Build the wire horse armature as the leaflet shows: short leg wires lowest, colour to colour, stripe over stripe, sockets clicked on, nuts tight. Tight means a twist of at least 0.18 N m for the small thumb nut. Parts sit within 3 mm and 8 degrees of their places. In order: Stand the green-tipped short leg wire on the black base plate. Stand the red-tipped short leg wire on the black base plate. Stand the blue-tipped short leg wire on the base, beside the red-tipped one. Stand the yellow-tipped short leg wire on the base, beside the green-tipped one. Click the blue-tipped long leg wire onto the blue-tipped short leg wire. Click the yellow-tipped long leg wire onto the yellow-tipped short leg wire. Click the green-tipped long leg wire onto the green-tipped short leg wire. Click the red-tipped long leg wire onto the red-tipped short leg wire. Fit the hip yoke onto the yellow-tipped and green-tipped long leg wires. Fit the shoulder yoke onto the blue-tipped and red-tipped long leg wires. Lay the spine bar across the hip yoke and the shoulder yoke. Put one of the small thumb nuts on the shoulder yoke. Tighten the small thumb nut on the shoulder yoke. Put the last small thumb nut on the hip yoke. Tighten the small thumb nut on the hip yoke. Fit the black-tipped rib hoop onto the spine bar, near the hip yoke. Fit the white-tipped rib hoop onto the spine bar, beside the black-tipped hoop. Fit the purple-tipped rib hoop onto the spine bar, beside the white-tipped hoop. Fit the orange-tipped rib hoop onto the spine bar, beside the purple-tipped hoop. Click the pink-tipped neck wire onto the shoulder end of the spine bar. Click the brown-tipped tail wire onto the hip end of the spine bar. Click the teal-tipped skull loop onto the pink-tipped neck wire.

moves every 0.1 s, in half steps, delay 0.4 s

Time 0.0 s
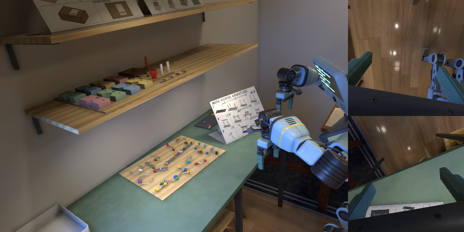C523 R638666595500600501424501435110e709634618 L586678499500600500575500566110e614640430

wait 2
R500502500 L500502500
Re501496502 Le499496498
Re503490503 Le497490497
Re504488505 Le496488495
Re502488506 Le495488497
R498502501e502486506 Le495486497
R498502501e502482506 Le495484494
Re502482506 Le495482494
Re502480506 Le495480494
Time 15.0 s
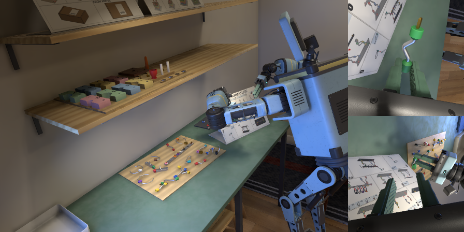C523 R615663662442566453466428440036e722633706 L581690640543590505565473429015e539646561

R493508495 L519494505503504495500
hold
hold
hold
B500500503
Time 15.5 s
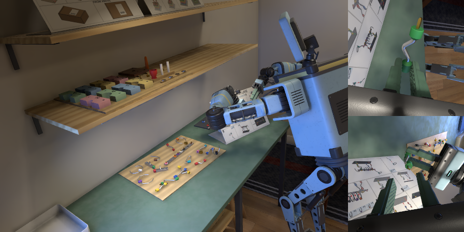C523 R610668658442566453466428440036e717636706 L597686643556582509555470422015e540649566

B500500511
B500500522
B500500534
B500500545
B500500554
B500500562
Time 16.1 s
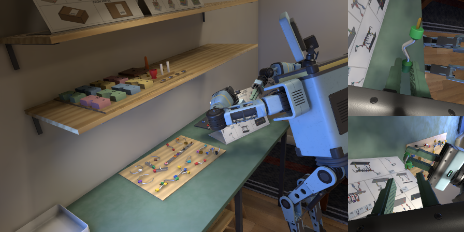C523 R609668657442566452466428440036e715636706 L597686642557582510556470423015e540649564

B500499569
B500499575
B501500578
B501500579
B500500578
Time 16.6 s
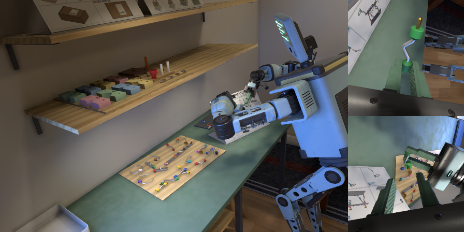C523 R595668641453566442479428434036e693636710 L586686624554582521570470435015e545649540

B500500576
B500500572
B500499567
B500499560
B501500550
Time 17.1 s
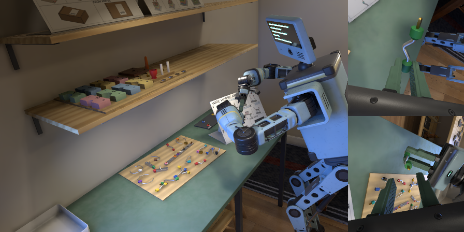C523 R581668613472566431499428431036e655636707 L578686594545582535586470458015e562649502

B501500539
B500500529
B500500517
hold
hold
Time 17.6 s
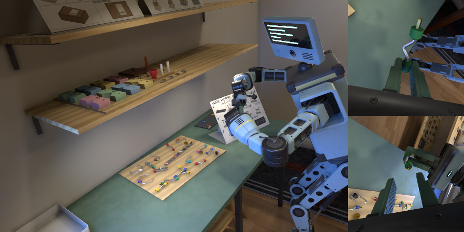C523 R577668590488566426514428433036e626636697 L578686571536582545593470479015e584649476

R503508487501506494500 B500500500
R507518471500510487500
R508528457500512487500
R504534455501510489500
R501528463499506493500
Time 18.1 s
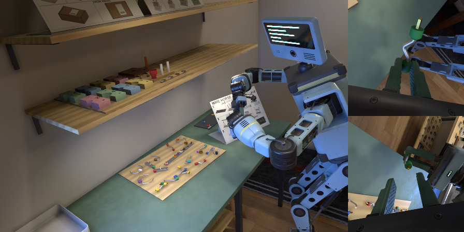C523 R577668586491566426516427433036e620636694 L578686566535582546594470482015e590649471

R498522476
R500512487500500500500
hold
hold
hold
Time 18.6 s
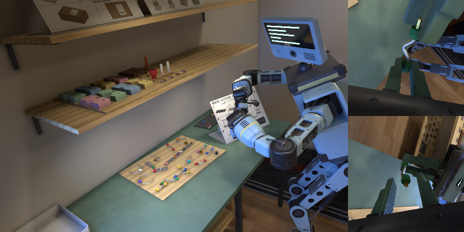C523 R578675575492567426504426432036e615637687 L578686566535582546594470483015e591649471

R498500501500500500464
hold
hold
hold
hold
hold
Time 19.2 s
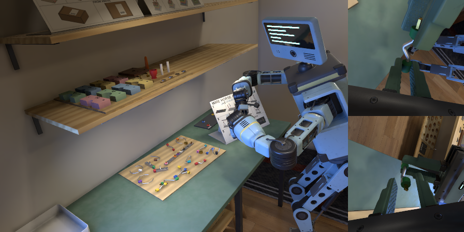C523 R578676574492567427504427432024e615638685 L578686566534582546594470483015e591649471

hold
hold
L500500500500500500517
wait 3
L495488494
L486470483
R492500512501502502500 L466468481499506506500
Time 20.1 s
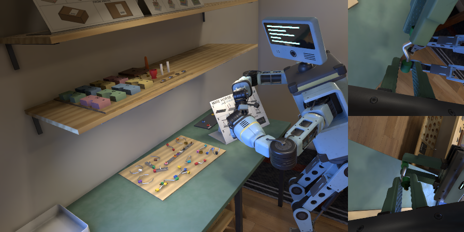C523 R578676574492567427504427432015e615638685 L578686566534582546594470483023e591649471

R476500530503508500500 L440488490497516515500
R455498555507514499500 L423512504494524521500
R439496576510518500500 L419530515493528524500
R429496587511518501500e516478526 L423540520493528526500
R428496588513516500500 L424544521493528526500
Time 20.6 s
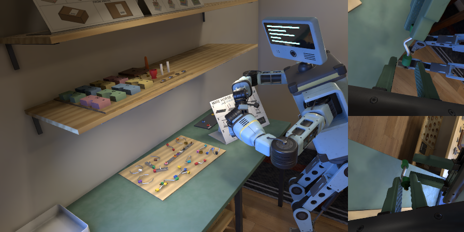C523 R578676574492567427504427432015e615638686 L576682564534582546594471482032e590647470

R429494587514514499500 L421542521493528526500
R428496585515510496500 L421544521494528528500e470504555
R423492586515508496500 L423542522494528528500e475500552
R425492585513510494500 L421542521494528528500e476502553
R425490582512514495500 L420540522494528528500e480504555
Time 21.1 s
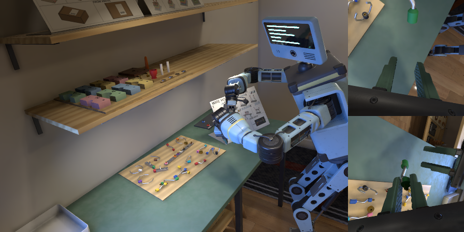C523 R561675594481574435494433426015e618634692 L554688566526591533591489459032e581649484

R425492582507518496500 L420544522493528526500e483504555
R422488585506522498500 L420542522494528528500
R423490586504524499500 L420542522494528528500
R429488590504526502500 L427536521495526525500
R437490593505528503500 L438532520497522521500
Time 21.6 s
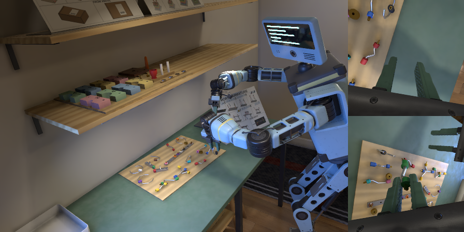C523 R541674617479582447483443419015e617631690 L533699572511597523577506437032e575651498

R445490600506530508500 L452524514497516518500
R456492604506532508500 L465518511497512513500
R476500613508530504500 L477510506499508508500
R502506612510526500500
R522514612511524494500
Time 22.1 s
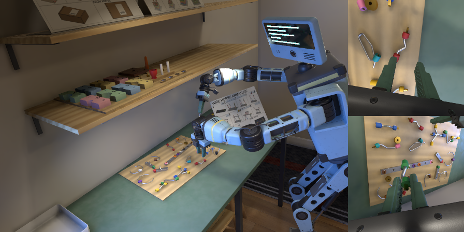C523 R521671641469584456465447423015e614629684 L514709577495598517557517420032e572652513

R537518607510522490500e531490547
R546520602508522488500
R551522600507522486500
R553526599506522485500
R554526598507522486500
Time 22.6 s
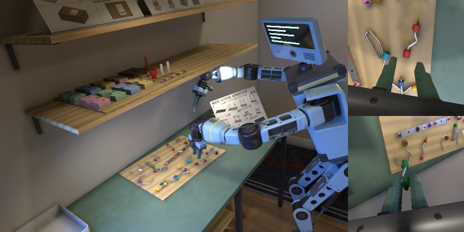C523 R517672671458587473446452430015e618628691 L509712578490598517551519416032e571653518

R558528595507522486500
R559530594506524485500
R561530593504524483500
R563532593503524482500
R565532592505524481500
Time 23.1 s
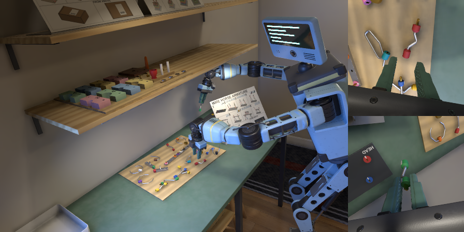C523 R530678698465593487428464441015e627627703 L509712578490598517551519416032e571653517

R567532590506524479500
R567532587506526479500
R568534586509526482500e519500513
R571534586511526485500e528500518
R571534584514526489500
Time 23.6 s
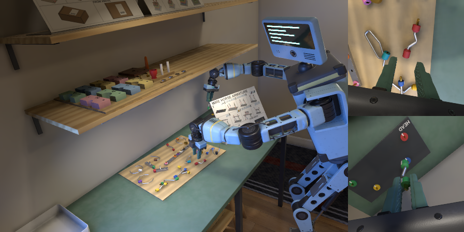C523 R547686723478597498412479457015e635629711 L509712578490598517551519416032e571653517

R567536575515524490500
R554536559515518493500
R535536539509512495500
R514534517
R503526503
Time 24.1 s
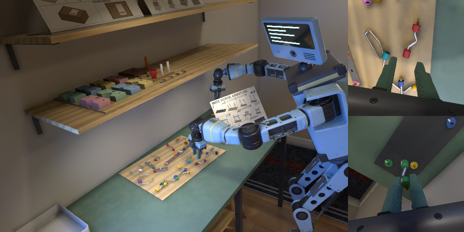C523 R564694744492599508403494477015e641630715 L509712578490598517551520416032e571653517

hold
hold
hold
R501504492
R502506483
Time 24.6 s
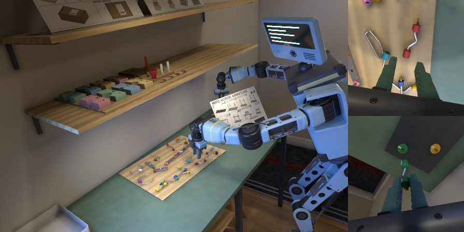C523 R573704756499598517401501488015e644634717 L509712578490598517551519416032e571653517

R502508477
R503510479500500503500
R501512486
R499510496
R500506500
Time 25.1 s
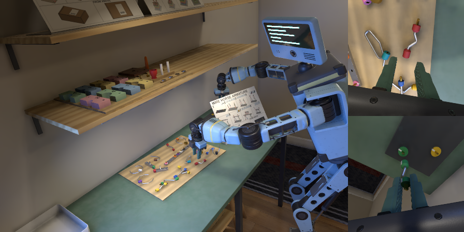C523 R574705754498598517401501488015e645634718 L509712578490598517551519416032e571653517

R500502500
hold
hold
R500502500
R500504500
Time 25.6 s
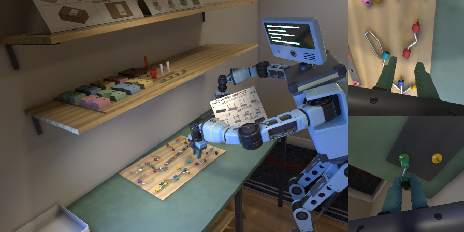C523 R574708751497598517401499488015e647634719 L509712578490598517551519416032e571653517

R500506500
R500508500
R500510500
R500512500
R500512500
R500512500
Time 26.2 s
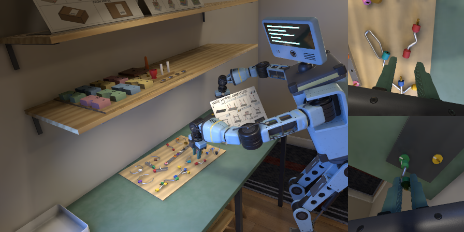C523 R574709751497598517401499488015e647635719 L509712578490598517551519416032e571653517

R500512500
R500512500
R500512500
R500516500
R500520500
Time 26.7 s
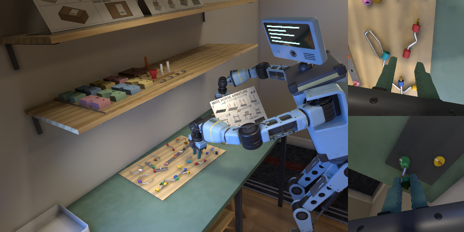C523 R574712751497598517401499488015e647636718 L509712578490598517551519416032e571653517

R498502501
hold
hold
hold
hold
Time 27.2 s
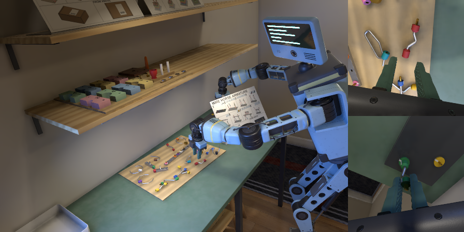C523 R574712751497598518401499488015e646637718 L509712578490598517551520416032e571653517

R498500501500500500517 L500500500500500500496
hold
hold
hold
R502494499 L498508501
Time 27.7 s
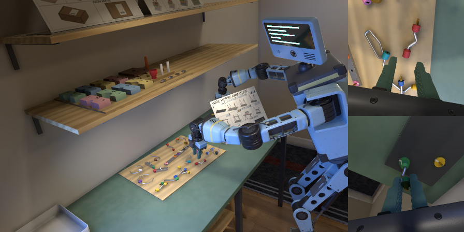C523 R574712751497599517401499488015e646637718 L509712578490598517551520416032e571653517

R502480496 L495530504
R502468496 L494550505
R501462494 L494560508
R502464493 L494556508
R502472493 L496544508
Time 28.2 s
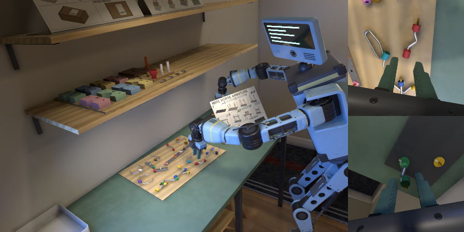C523 R574711751497599517401499488032e646637718 L509713579490598517551520416028e571653518

R500480497 L497528505
L498512504
hold
hold
hold
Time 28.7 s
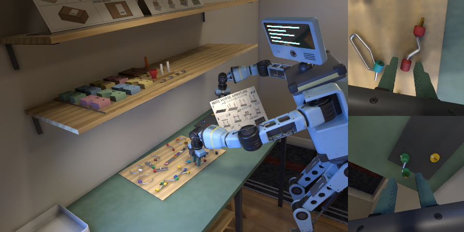C523 R574703749497598517401499488032e649632720 L507726580490598517551519416028e573659524

L498506501500500500500
L498506501500500500472
hold
L498502501
hold
hold
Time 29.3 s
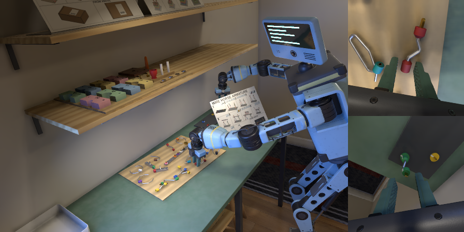C523 R574702749497598517401499488032e649632720 L507727580490598516551518416028e573659526

hold
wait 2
R485490481494502505504 L500478500
R467478463486504511500 L501454502502500499500
R447464442478506518500 L508430509508498494500
R437458430474508522500 L515422519514494486500
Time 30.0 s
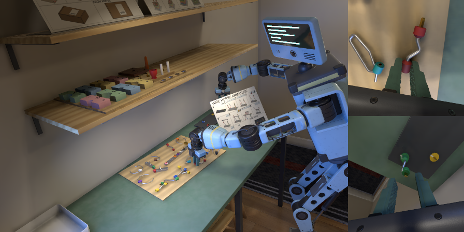C523 R574702749497598517401499488032e649632720 L507727581490598516551519416015e573659526

R431452425472508523500 L520422528519492479500e492470496
R433452425471510524500 L523432531522492477500
R435452424469510523500 L523436531524492475500
R436452426471510521500 L524438529522492477500
R436450423471510521500 L522446526519494479500
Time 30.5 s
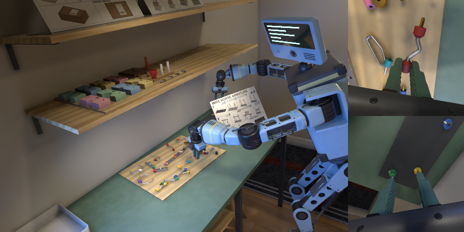C523 R564695738486599503401486494036e647631718 L509714583494598521554521418015e571655522

R439450423471510521500e487494490 L518456522514496483500
R442450421470512520500e490494490 L511468517513496487500
R444450416470514520500e492498494 L507478512508496491500
R450454411470518517500 L505490506505498496500
R456454406470520514500
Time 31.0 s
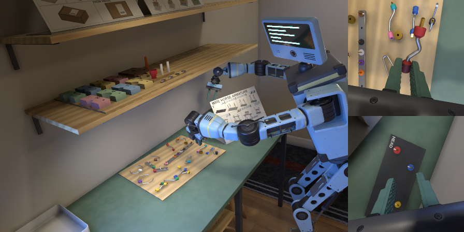C523 R547682717466592479406467509036e642630716 L515697591512591541564524427015e570651522

R460452404470520514500
R461454402472520513500 L499500498
R465458401472522510500
R470460400471522509500
R477472397471522506500e487478487
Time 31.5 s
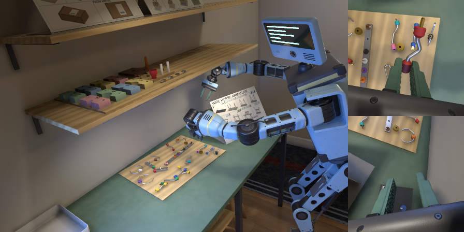C523 R534671697449578464414459531036e639629714 L517692594517587547567525430015e570650523

R486484395473524499500e483472483
R499498392475524492500e481468480
R509514391476522486500
R514520395476522486500
R517522398476522486500
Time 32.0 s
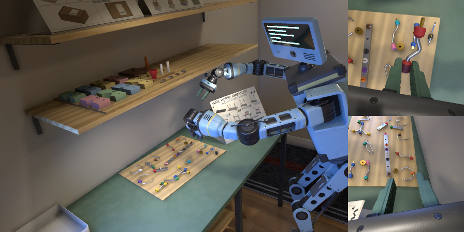C523 R524659667433560456428464560036e636627711 L517692593517587547567525430015e570650523

R518530399476522483500
R517536398478520482500
R518548402481514480500
R519554407482508481500
R516550422483506483500e468530464
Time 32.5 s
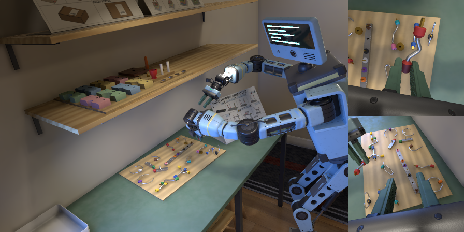C523 R527661638431558457440486579036e630619704 L517692593516587547567525430015e570650523

R513542435484504487500e476526471
R509530454488502492500
R507520468492500496500
R503510485496500498500
hold
